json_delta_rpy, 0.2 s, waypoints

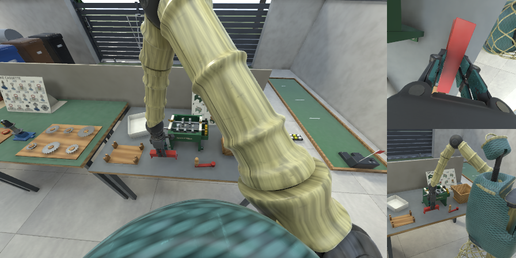R 619 6 118, -1 0 -100, -93 37 0, 31. Base. Head -19 46. Camera 126 -26 791, 66 -23 -72, -32 -95 0

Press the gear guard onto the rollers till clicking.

{"arm": {"position": {"x": 0.3, "y": 0.1, "z": 3.0}, "rotation": {"roll": 0.0, "pitch": 0.1, "yaw": 0.0}, "grip": 0.00}}
